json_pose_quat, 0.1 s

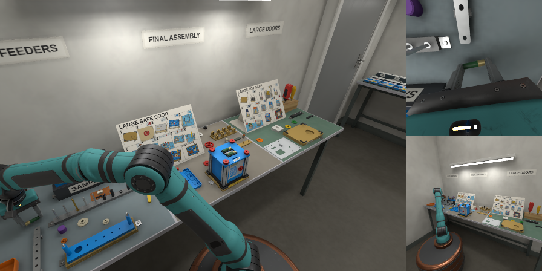R 741 538 28, 0 0 -100, 4 100 0, 49. Base. Camera -91 412 771, 57 -60 -56, -72 -69 1
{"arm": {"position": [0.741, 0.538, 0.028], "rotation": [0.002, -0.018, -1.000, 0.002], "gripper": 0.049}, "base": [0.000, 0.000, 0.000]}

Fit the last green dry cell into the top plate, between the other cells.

{"arm": {"position": [0.739, 0.534, 0.072], "gripper": 0.039}}
